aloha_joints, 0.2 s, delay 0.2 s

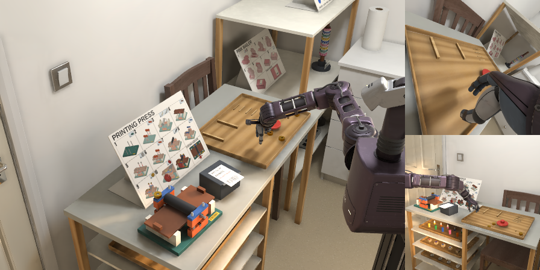R joints 83 95 -107 92 50 -67 101, 326 -610 92, 1 1 -100, 5 -100 -1, 39, tips 12 14 104, 20 65 105, 5 65 105, -8 34 55, -18 33 50. Torso joints 634. Base. Camera 475 992 1153, 5 -83 -55, -100 -6 0
[1.452, 1.656, -1.865, 1.605, 0.870, -1.177, 1.760, 0.48, 0.012, 0.014, 0.104, 0.020, 0.065, 0.105, 0.005, 0.065, 0.105, -0.008, 0.034, 0.055, -0.018, 0.033, 0.050, 0.634, 0.000, 0.000, 0.000]

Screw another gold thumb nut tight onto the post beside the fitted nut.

[1.387, 1.710, -1.905, 1.334, 0.988, -1.020, 1.691, 0.48, 0.013, 0.013, 0.104, 0.021, 0.066, 0.105, 0.005, 0.066, 0.105, -0.008, 0.034, 0.055, -0.018, 0.033, 0.049, 0.634, 0.000, 0.000, 0.000]
